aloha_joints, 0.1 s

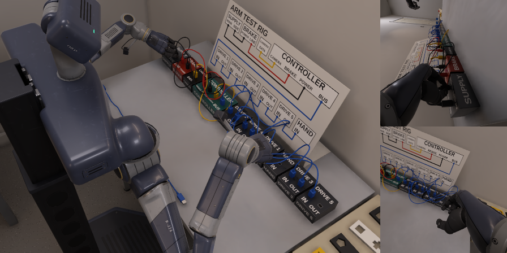R joints 87 67 -56 123 84 -89 33, 383 -276 233, 0 34 -94, 100 1 0, 15, tips 15 26 124, 15 68 126, 6 43 74, -10 40 66, -21 39 59. L joints 73 52 -59 57 108 -78 -137, 551 416 62, 75 -13 -65, 0 98 -19, 0, tips 12 -39 123, 16 -59 126, 7 -45 63, -10 -43 56, -22 -42 51. Torso joints 537. Base. Camera -115 -774 1117, 35 57 -74, 85 -53 0
[1.268, 0.914, -1.027, 0.998, 1.889, -1.354, -2.389, 0.00, 0.012, -0.039, 0.123, 0.016, -0.059, 0.126, 0.007, -0.045, 0.063, -0.010, -0.043, 0.056, -0.022, -0.042, 0.051, 1.519, 1.163, -0.979, 2.147, 1.471, -1.553, 0.576, 0.15, 0.015, 0.026, 0.124, 0.015, 0.068, 0.126, 0.006, 0.043, 0.074, -0.010, 0.040, 0.066, -0.021, 0.039, 0.059, 0.537, 0.000, 0.000, 0.000]

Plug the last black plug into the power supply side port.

[1.254, 0.911, -1.023, 0.962, 1.888, -1.349, -2.401, 0.00, 0.020, -0.072, 0.106, 0.024, -0.023, 0.105, 0.007, -0.045, 0.063, -0.010, -0.043, 0.056, -0.022, -0.042, 0.051, 1.512, 1.169, -0.978, 2.145, 1.470, -1.553, 0.582, 0.15, 0.015, 0.026, 0.124, 0.015, 0.068, 0.125, 0.006, 0.043, 0.074, -0.010, 0.040, 0.065, -0.021, 0.039, 0.059, 0.536, 0.000, 0.000, 0.000]
